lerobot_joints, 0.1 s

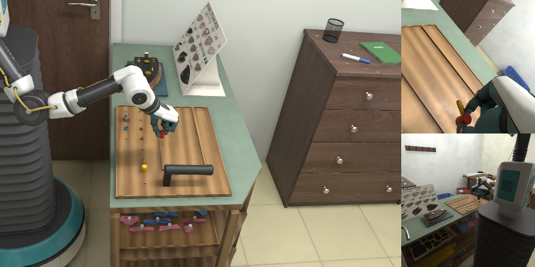R joints 26 26 91 36 -81 -14, 550 -357 125, 0 1 -100, 96 29 0, 4, tips 15 33 124, 16 60 125, 6 45 63, -10 42 56, -22 41 51. Torso joints 405. Base. Camera 313 -1412 979, 26 75 -61, 96 -23 13
{"j1.pos": 25.5, "j2.pos": 26.4, "j3.pos": 91.5, "j4.pos": 36.5, "j5.pos": -80.6, "j6.pos": -14.3, "grip.pos": 4, "thumb_x.pos": 15.2, "thumb_y.pos": 33.4, "thumb_z.pos": 124.5, "index_x.pos": 16.2, "index_y.pos": 59.9, "index_z.pos": 125.4, "middle_x.pos": 6.3, "middle_y.pos": 44.9, "middle_z.pos": 62.6, "ring_x.pos": -10.0, "ring_y.pos": 42.4, "ring_z.pos": 56.1, "little_x.pos": -21.6, "little_y.pos": 41.4, "little_z.pos": 51.0, "t1.pos": 405.4, "forward.pos": 0.0, "left.pos": 0.0, "turn_left.pos": 0.0}

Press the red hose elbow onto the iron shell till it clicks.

{"j1.pos": 28.8, "j2.pos": 14.0, "j3.pos": 89.7, "j4.pos": 17.5, "j5.pos": -80.9, "j6.pos": -5.4, "grip.pos": 0, "thumb_x.pos": 16.5, "thumb_y.pos": 46.6, "thumb_z.pos": 120.2, "index_x.pos": 17.6, "index_y.pos": 48.3, "index_z.pos": 121.2, "middle_x.pos": 6.3, "middle_y.pos": 44.9, "middle_z.pos": 62.5, "ring_x.pos": -10.5, "ring_y.pos": 41.9, "ring_z.pos": 56.6, "little_x.pos": -21.2, "little_y.pos": 41.2, "little_z.pos": 51.6, "t1.pos": 405.4, "forward.pos": -0.1, "left.pos": 0.1, "turn_left.pos": 0.0}
